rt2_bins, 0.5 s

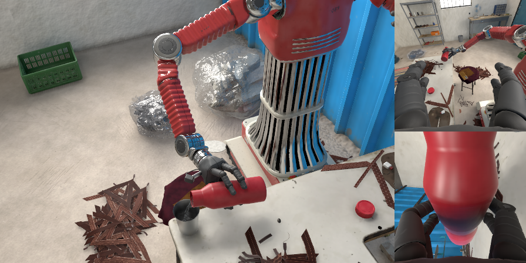R 624 -555 873, 96 26 -5, -2 -13 -99, 48, tips 18 -32 144, 18 32 146, -18 38 146, -18 -36 146. L 476 45 1179, -8 -95 -31, -99 12 -11, 126, tips 18 74 147, 18 -74 147, -18 -74 147, -18 74 147. Camera 1238 -830 1816, -68 19 -71, 33 94 -6

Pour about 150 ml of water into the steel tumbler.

0 128 128 131 135 127 128 187 128 128 128 128 128 128 128 128 128 128 128 128 128 128 128 128 128 128 0 128 128 128 128 128 128 128 128 128 128 128 128
